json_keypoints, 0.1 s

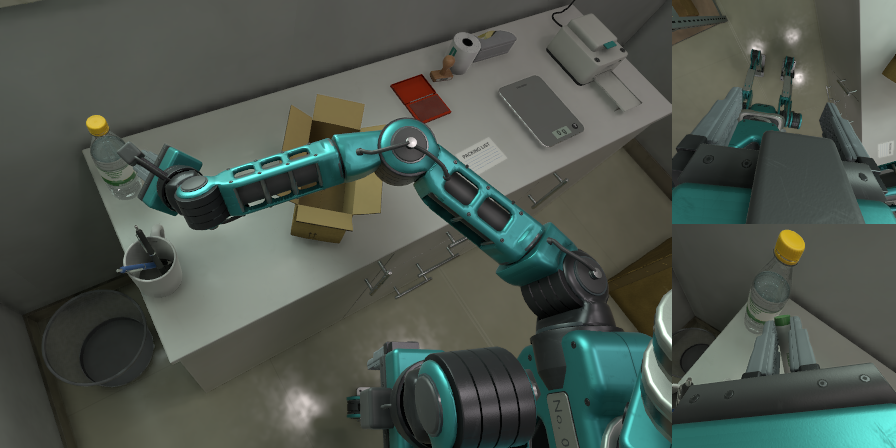R 691 -447 178, 57 -61 -55, -38 -79 49, 16. L 344 -48 355, 0 0 -100, 0 -100 0, 94. Camera 489 -23 851, -17 -44 -88, -98 0 18
{"right": {"points": [623.1, -373.8, 244.6, 698.1, -432.8, 169.6, 684.5, -461.4, 187.3]}, "left": {"points": [343.7, -47.9, 475.2, 343.9, -105.0, 355.3, 343.7, 9.0, 355.2]}}

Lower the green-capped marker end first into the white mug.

{"right": {"points": [622.6, -347.1, 248.1, 697.2, -420.6, 188.6, 687.2, -435.5, 198.0]}, "left": {"points": [343.6, -47.9, 475.2, 343.8, -105.0, 355.3, 343.6, 9.0, 355.2]}}
